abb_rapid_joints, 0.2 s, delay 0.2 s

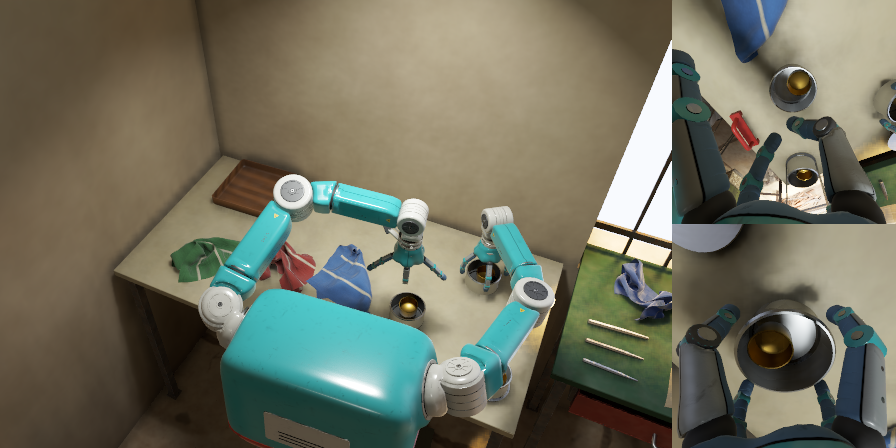R joints 80 40 -66 56 -97 89 105, 614 -261 54, 0 -1 -100, -27 96 -1, 112, tips 0 -64 123, 62 0 124, 0 62 124, -62 0 124. L joints 117 19 -81 81 -67 85 95, 397 -72 198, 0 0 -100, 98 18 0, 13, tips 0 13 123, 96 0 109, 0 -13 123, -96 0 109. Torso joints 335. Base. Camera -667 -269 1460, 66 24 -71, 35 -94 0
T_ROB_R: MoveAbsJ [80.2,40.0,-65.6,55.6,-96.9,89.4,104.9], vmax, fine, tool0;
T_ROB_R: g_MoveTo 112.3;
T_ROB_R: Set_thumb [0.0,-63.6,123.4];
T_ROB_R: Set_index [62.1,0.0,123.9];
T_ROB_R: Set_middle [0.0,62.1,124.0];
T_ROB_R: Set_ring [-62.0,0.0,123.8];
T_ROB_L: MoveAbsJ [116.5,18.8,-81.5,81.2,-67.5,84.5,95.1], vmax, fine, tool0;
T_ROB_L: g_MoveTo 12.6;
T_ROB_L: Set_thumb [0.0,13.0,123.1];
T_ROB_L: Set_index [96.0,0.0,108.6];
T_ROB_L: Set_middle [0.0,-13.0,123.1];
T_ROB_L: Set_ring [-96.1,0.0,108.6];
Set_torso [334.8];
Set_base [0.0,0.0,0.0];

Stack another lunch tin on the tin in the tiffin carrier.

T_ROB_R: MoveAbsJ [79.7,39.6,-65.8,55.1,-97.2,88.6,104.7], vmax, fine, tool0;
T_ROB_R: g_MoveTo 117.7;
T_ROB_R: Set_thumb [0.0,-65.3,122.9];
T_ROB_R: Set_index [66.1,0.0,122.6];
T_ROB_R: Set_middle [0.0,65.4,122.9];
T_ROB_R: Set_ring [-65.6,0.0,122.7];
T_ROB_L: g_MoveTo 12.4;
T_ROB_L: Set_thumb [0.0,12.4,123.3];
T_ROB_L: Set_index [95.7,0.0,108.9];
T_ROB_L: Set_middle [0.0,-13.3,123.2];
T_ROB_L: Set_ring [-96.0,0.0,108.4];
